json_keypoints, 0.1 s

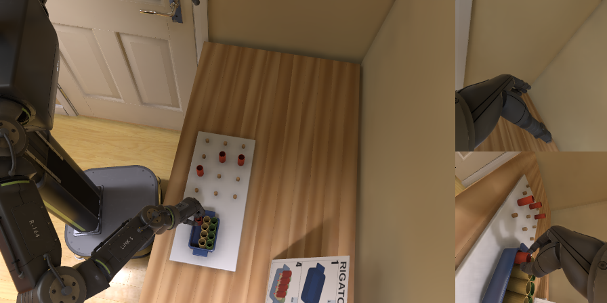R 438 -272 70, 45 -25 -86, 55 84 4, 9, tips 13 22 105, 13 51 105, 5 37 56, -8 35 49, -18 34 45. L 506 135 530, 74 -57 -34, -54 -82 19, 81, tips 13 10 103, 18 -89 104, 3 -89 105, -11 -90 102, -24 -88 86. Camera 476 -567 1165, 6 42 -91, 100 -9 2
{"right": {"points": [384.3, -241.9, 172.9, 430.4, -284.5, 69.6, 446.4, -260.0, 70.8], "thumb": [13.3, 22.0, 104.7], "index": [13.1, 51.2, 105.5], "middle": [5.5, 36.6, 55.6], "ring": [-8.0, 35.1, 49.2], "little": [-17.8, 33.9, 44.6]}, "left": {"points": [416.6, 204.1, 571.4, 478.5, 94.3, 539.5, 533.2, 176.6, 520.7], "thumb": [12.7, 10.3, 103.3], "index": [17.7, -89.0, 104.3], "middle": [3.3, -89.5, 105.3], "ring": [-10.5, -90.1, 102.1], "little": [-23.6, -87.9, 85.7]}}

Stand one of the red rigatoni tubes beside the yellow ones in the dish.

{"right": {"points": [384.5, -240.6, 172.0, 433.1, -279.4, 68.8, 444.0, -262.6, 69.6], "thumb": [13.9, 28.2, 103.4], "index": [14.4, 44.7, 103.7], "middle": [5.5, 36.6, 56.0], "ring": [-8.1, 35.1, 49.2], "little": [-17.8, 33.9, 45.4]}, "left": {"points": [416.4, 204.3, 571.3, 478.5, 94.5, 539.5, 533.1, 176.8, 520.7]}}
